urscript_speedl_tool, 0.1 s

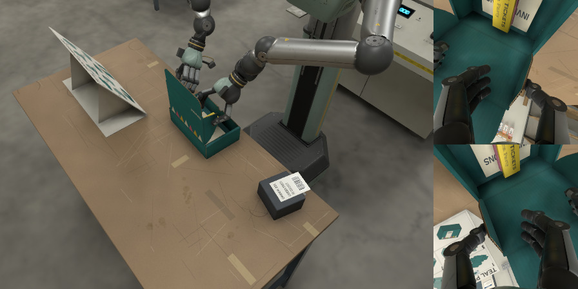R -127 859 931, -38 76 -53, 44 -36 -82, 57, tips 0 -39 145, 23 35 146, 0 35 146, -23 35 146. L -26 856 798, -62 75 -22, 67 36 -65, 56, tips 0 39 145, 23 -35 146, 0 -35 146, -23 -35 146. Base. Camera 1053, 1 79 61, 100 -1 0

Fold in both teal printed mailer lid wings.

speedl(in_tool([0.005, -0.001, -0.003, 0.15, -0.04, -0.11]), a=5) # right
rq_move(152) # right
set_thumb([0.000, 0.000, 0.000]) # right
set_index([0.000, 0.000, 0.000]) # right
set_middle([0.000, 0.000, 0.000]) # right
set_ring([0.000, 0.000, 0.000]) # right
speedl(in_tool([0.002, 0.004, -0.002, -0.07, -0.02, 0.12]), a=5) # left
rq_move(152) # left
set_thumb([0.000, 0.010, -0.009]) # left
set_index([0.000, 0.000, 0.000]) # left
set_middle([0.000, 0.000, 0.000]) # left
set_ring([0.000, 0.000, 0.000]) # left
set_base([0.000, 0.000, 0.00])
